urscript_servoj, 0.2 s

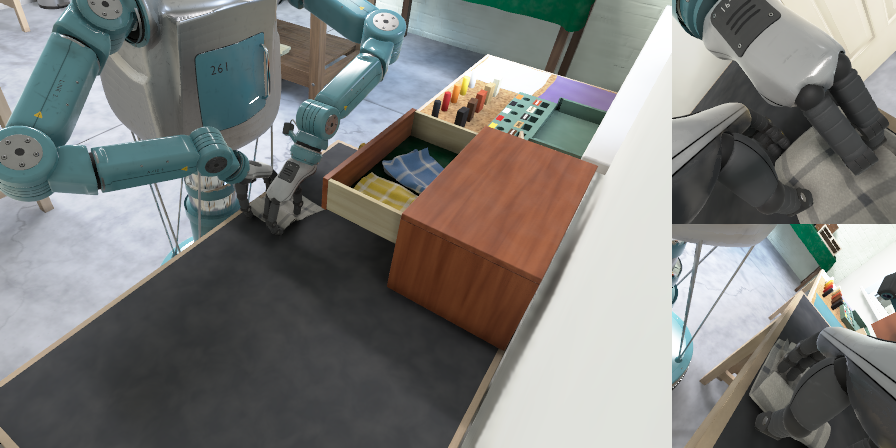R joints 54 58 -76 129 70 -47 -31, 331 -119 19, 10 5 -99, -4 100 4, 54, tips 15 12 125, 21 82 126, 4 82 126. L joints 86 6 -105 90 73 -40 1, 404 -115 18, 5 5 -100, -4 100 5, 54, tips 15 -12 124, 21 -81 126, 4 -81 125. Torso joints 275. Base. Camera 926 -669 687, -43 61 -67, 78 62 6
servoj([0.9450, 1.0145, -1.3323, 2.2457, 1.2266, -0.8166, -0.5337]) # right
rq_move(111) # right
set_thumb([0.015, 0.012, 0.125]) # right
set_index([0.021, 0.082, 0.126]) # right
set_middle([0.004, 0.082, 0.126]) # right
servoj([1.5088, 0.1017, -1.8378, 1.5779, 1.2773, -0.6978, 0.0258]) # left
rq_move(111) # left
set_thumb([0.015, -0.012, 0.124]) # left
set_index([0.021, -0.081, 0.126]) # left
set_middle([0.004, -0.081, 0.125]) # left
set_torso([0.275])
set_base([0.000, 0.000, 0.0000])

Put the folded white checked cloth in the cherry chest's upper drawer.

servoj([0.9397, 1.0120, -1.3351, 2.2385, 1.2233, -0.8114, -0.5389]) # right
rq_move(110) # right
set_thumb([0.015, 0.013, 0.124]) # right
servoj([1.5024, 0.1003, -1.8403, 1.5717, 1.2743, -0.6936, 0.0222]) # left
rq_move(110) # left
set_thumb([0.015, -0.012, 0.125]) # left
set_index([0.021, -0.082, 0.126]) # left
